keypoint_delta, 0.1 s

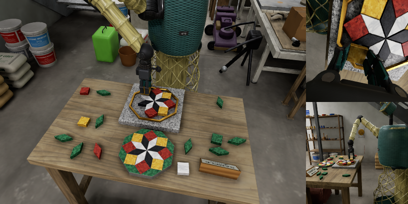R -38 769 923, -1 100 0, -20 0 -98, 49. Base. Camera 852, 0 69 72, 100 -1 0

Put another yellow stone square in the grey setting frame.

R503506496497501490501501509 B500500500
